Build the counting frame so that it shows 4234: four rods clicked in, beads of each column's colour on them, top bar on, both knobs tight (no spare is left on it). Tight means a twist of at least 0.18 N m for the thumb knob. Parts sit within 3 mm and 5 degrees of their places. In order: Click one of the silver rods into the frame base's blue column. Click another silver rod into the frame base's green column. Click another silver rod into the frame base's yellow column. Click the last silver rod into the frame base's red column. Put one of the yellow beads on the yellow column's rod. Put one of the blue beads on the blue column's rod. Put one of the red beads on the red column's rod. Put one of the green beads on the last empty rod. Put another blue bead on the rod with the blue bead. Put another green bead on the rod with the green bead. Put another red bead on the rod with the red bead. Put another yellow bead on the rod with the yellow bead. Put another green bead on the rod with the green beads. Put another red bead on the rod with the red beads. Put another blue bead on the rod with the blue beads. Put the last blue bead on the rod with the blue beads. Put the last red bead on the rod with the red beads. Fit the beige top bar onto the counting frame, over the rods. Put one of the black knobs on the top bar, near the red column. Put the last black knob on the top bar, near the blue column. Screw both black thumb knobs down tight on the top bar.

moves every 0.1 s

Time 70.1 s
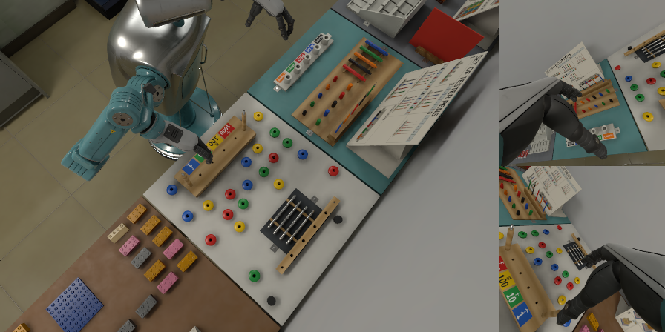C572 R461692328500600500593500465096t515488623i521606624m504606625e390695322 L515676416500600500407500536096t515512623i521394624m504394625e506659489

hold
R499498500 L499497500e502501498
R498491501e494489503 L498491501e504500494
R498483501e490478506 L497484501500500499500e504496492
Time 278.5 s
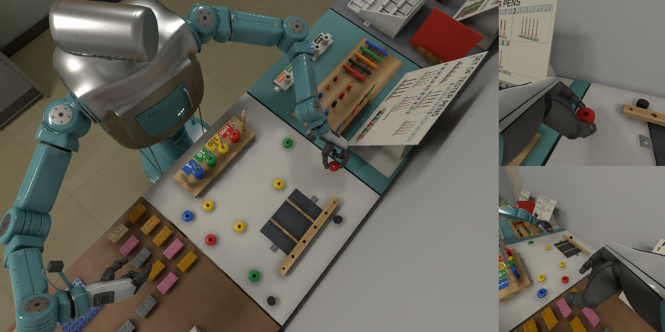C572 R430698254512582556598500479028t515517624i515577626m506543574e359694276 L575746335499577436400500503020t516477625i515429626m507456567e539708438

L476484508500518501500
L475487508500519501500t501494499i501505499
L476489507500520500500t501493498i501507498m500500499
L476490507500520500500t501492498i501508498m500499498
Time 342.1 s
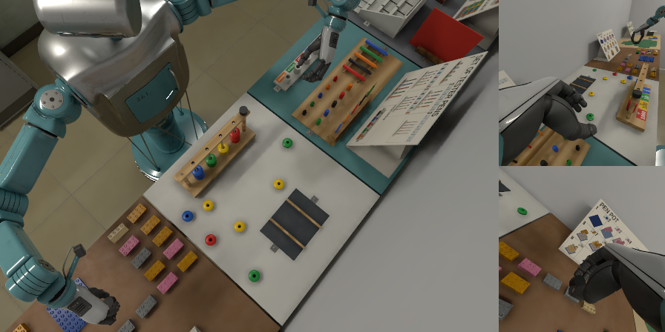C572 R411713230500600500569500427019t516528625i522561626m504563625e342692290 L545698397445583487478500597038t515480625i521427626m503426626e520681475

R504499508500495500500
R506499513500491500500
R507499517500488500500
R509498521500485500500
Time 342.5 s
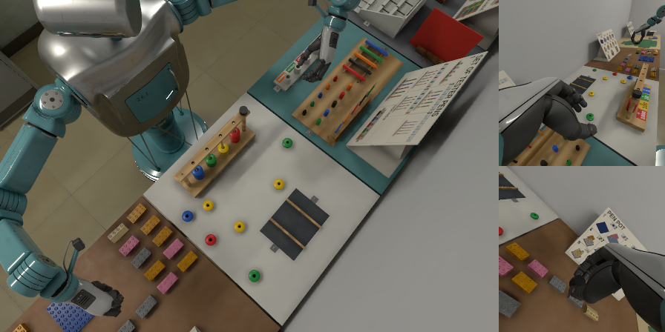C572 R413713235500600499577499436019t516528625i522561626m504563625e341692290 L545698397445583487478500598038t515480625i521427626m503426626e520681475

R510498524500483500500
R511498525500481500500
R510498524501481500500
R510498523501481500500
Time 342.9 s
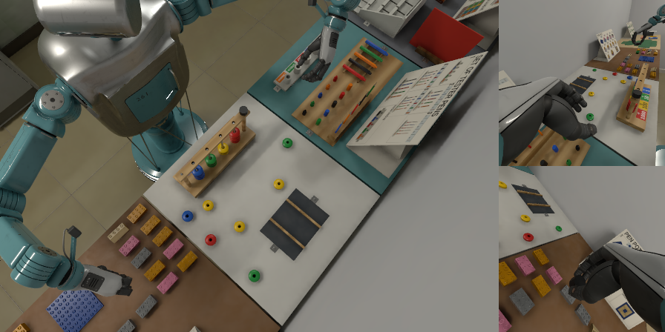C572 R417712244500600499589499455019t516528625i522561626m504563625e340692291 L545698397445583487478500598038t515480625i521427626m503426626e520681475

R510498522500481500500
R510498521500481500500
R509499521501482500500
R509499520501482500500
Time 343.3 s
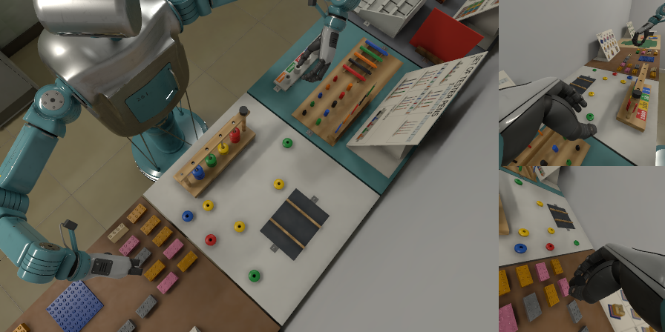C572 R421711254500600499598499482019t516528625i522561626m504563625e342693290 L545698397445583487478500598038t515480625i521427626m503426626e520681475

R509499520500481500500
R508498519500481500500
R508498519500481500500
R508498518501481500500
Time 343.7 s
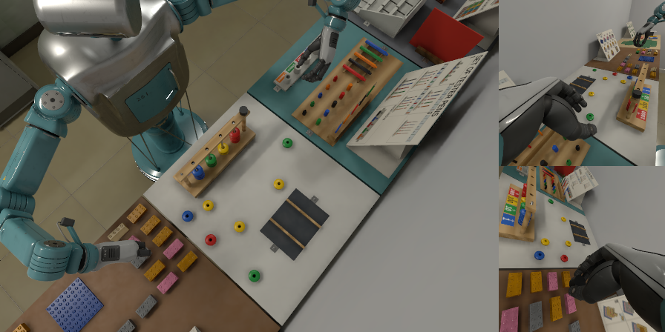C572 R425710263501600499599500513019t516528625i522561626m504563625e346694289 L545698397445583487478500598038t515480625i521427626m503426626e520681475

R508498518501482500500
R508499518500482500500e513498496
R508499519500481500500
R508498518500481500500
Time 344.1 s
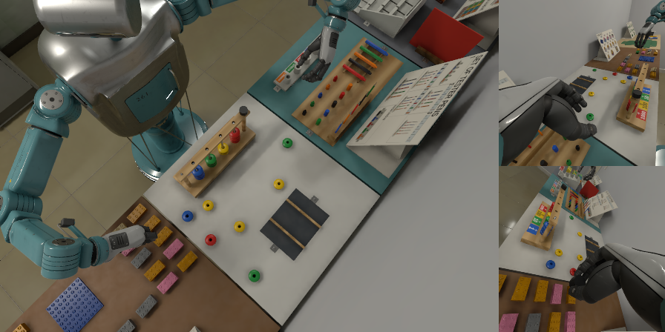C572 R428710271501600500592500539019t516528625i522561626m504563625e351694287 L545698397445583487478500598038t515480625i521427626m503426626e520681475

R508498518500481500500
R508499518500481501500
R508499518500482501500
R508498518500482500500
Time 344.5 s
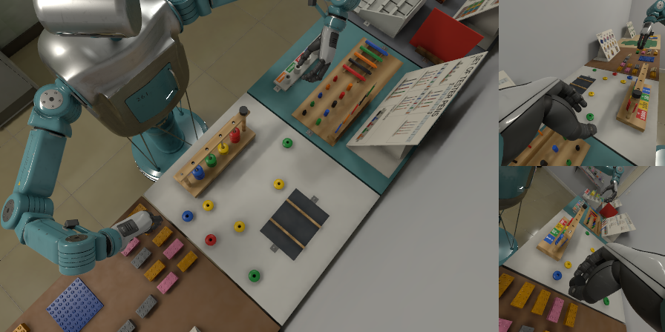C572 R432709279500600499578500563019t516528625i522561626m504563625e359695286 L545698397445583487478500598038t515480625i521427626m503426626e520681475

R508498518501481500500
R508499518501481500500
R509499519500482500500
R509499519500482500500
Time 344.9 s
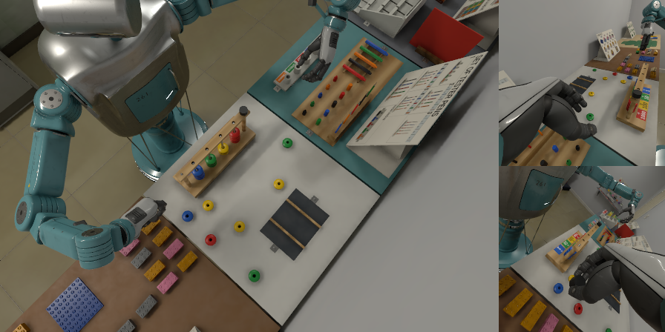C572 R435708286500600500557500582019t516528625i522561626m504563625e367696285 L545698397445583487478500598038t515480625i521427626m503426626e520681475

R508498519500481500500e517495500
R508498520500481500500e515491500
R509498520500481500500e516489500
R509499521500481501500e517489501
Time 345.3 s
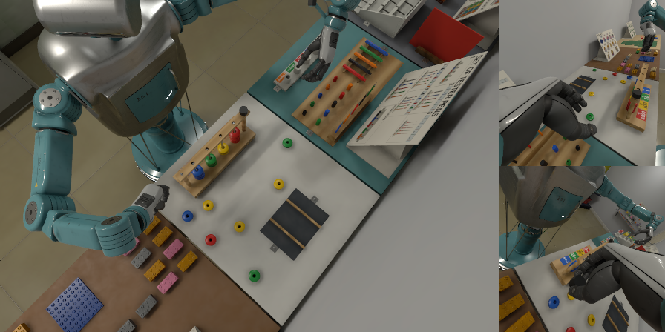C572 R438708294501600500536500593019t516528625i522561626m504563625e374693285 L545698397445583487478500598038t515480625i521427626m503426626e520681475

R510498521500482501500e518490502
R510498522500482500500e518490502
R510498522501481500500e518489503
R510498523501481500500e519488504
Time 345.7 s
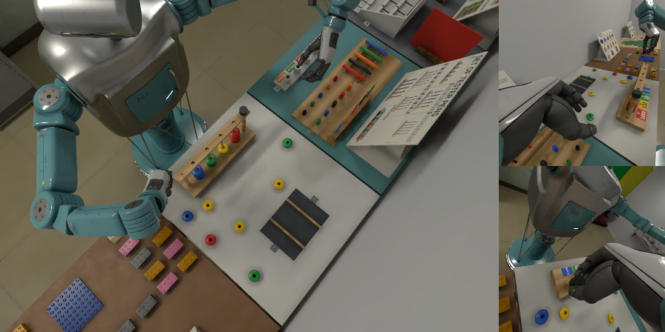C572 R443707304500600500505500600019t516528625i522561626m504563625e382688286 L545698397445583487478500598038t515480625i521427626m503426626e520681475

R510498524500482500500e520488505
R510498526500482500500e522488506
R511500525500483500500e520488506
R510507521500486500500e515492505
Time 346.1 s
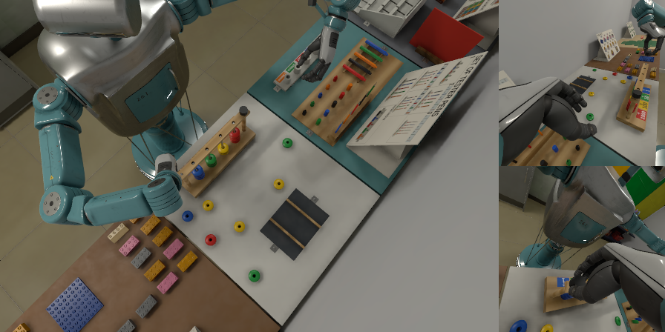C572 R447706313500600500482500598019t516528625i522561626m504563625e391683289 L545698397445583487478500598038t515480625i521427626m503426626e520681475

R507514515500490500500e511500504
R503516508500494499500
R501515503
R500509500
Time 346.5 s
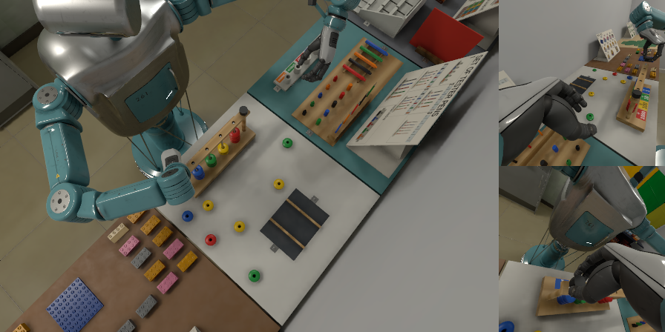C572 R449712319500600500469501595019t516528625i522561626m504563625e394684289 L545698397445583487478500598038t515480625i521427626m503426626e520681475

R500503499
hold
hold
R501502501
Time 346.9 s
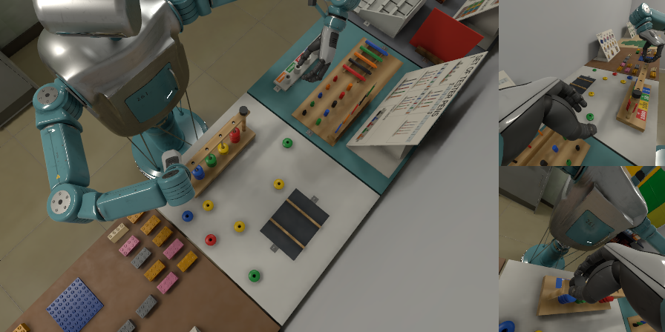C572 R449713319501600500469500595019t516528625i522561626m504563625e394685289 L545698397445583487478500598038t515480625i521427626m503426626e520681475

R502503501
R502503501
R501502501
R500503500
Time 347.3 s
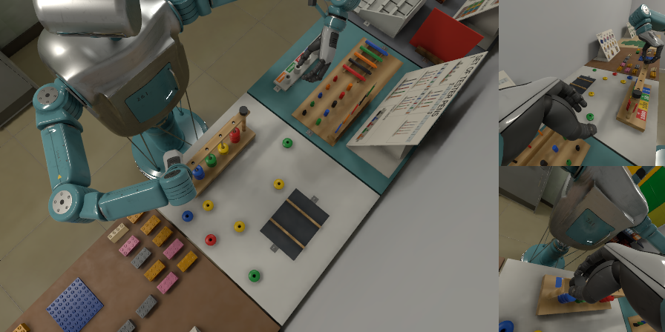C572 R450714319501600500469500595019t516528625i522561626m504563625e394685289 L545698397445583487478500598038t515480625i521427626m503426626e520681475

R499503500
R500503500
R500503500
hold
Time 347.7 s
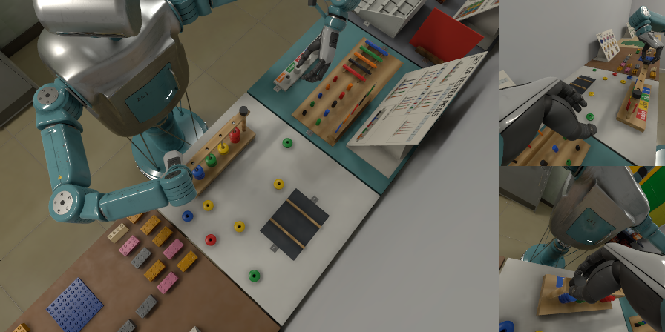C572 R450716319500600500469500595019t516528625i522561626m504563625e394686289 L545698397445583487478500598038t515480625i521427626m503426626e520681475

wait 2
R500501500
R500502500500502501500
R500502500500511501500
R500501501500523500500
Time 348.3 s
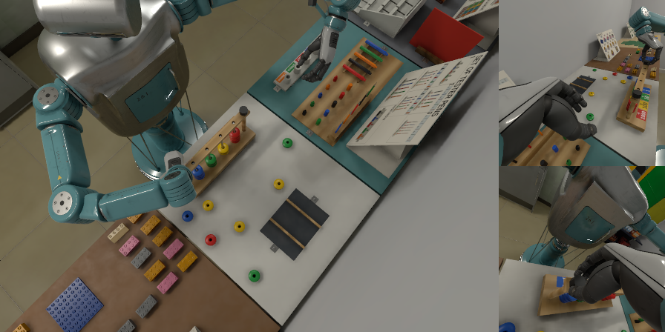C572 R450716319500600500475500597019t516528625i522561626m504563625e393686289 L545698397445583487478500598038t515480625i521427626m503426626e520681475

R500501501500537500500e468499491
R501501501500549500500
R501501501500555500500
R501501501500557499500e454494496
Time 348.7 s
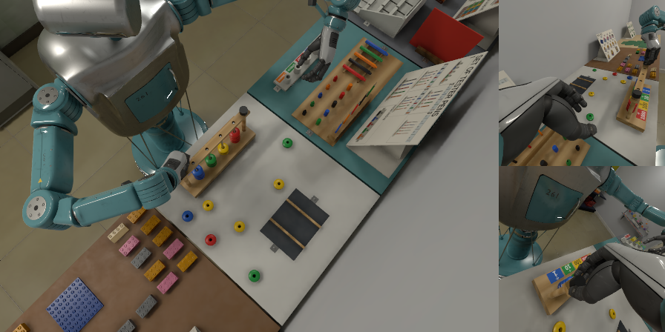C572 R450717320499600499540501592019t516527625i522561625m504563625e377686285 L545698397445583487478500598038t515480625i521427626m503426626e520681475

R502501501500556499500
R502501501500555500500
R502501501500553500500
R502501501500552499500e491485502
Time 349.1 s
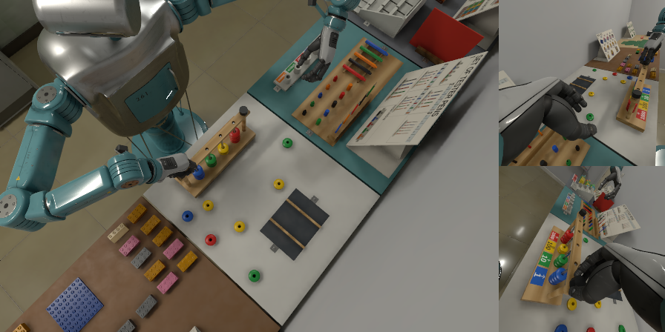C572 R451717320499600499594502535019t515527625i522560625m504563625e364682285 L545698397445583487478500598038t515480625i521427626m503426626e520680475

R502501500500552499500
R502501500500552500500t504518495i498490497m500495498
R502501500500554500500
R502501499500556500500
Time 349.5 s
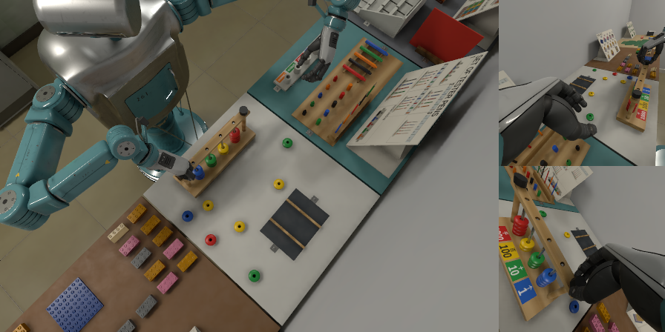C572 R451717320499600500595501470019t515527625i521561625m504563625e370675286 L545698397445583487478500598038t515480625i521427626m503426626e520681475

R501501499500557500500e553479511
R501501499499557501500e555471517
R501501499499557501500e550456527
R501501499499558501500e544449535
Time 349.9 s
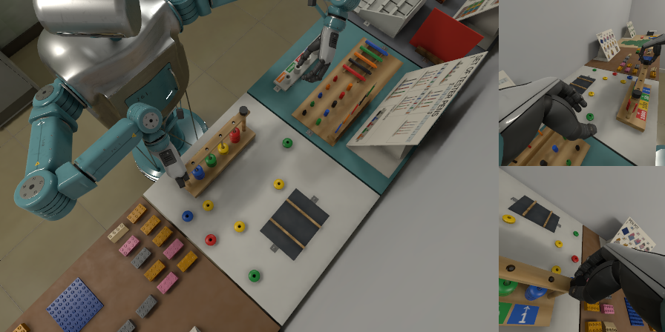C572 R451717319500600501543501410019t515528624i521561626m504563625e390663292 L545698397445583487478500598038t515480625i521427626m503426626e520681475

R500500499499558501500e538448542
R499501499499558502500e533454545
R499500499499553501500e527465541
R500500499499543500500e520483527
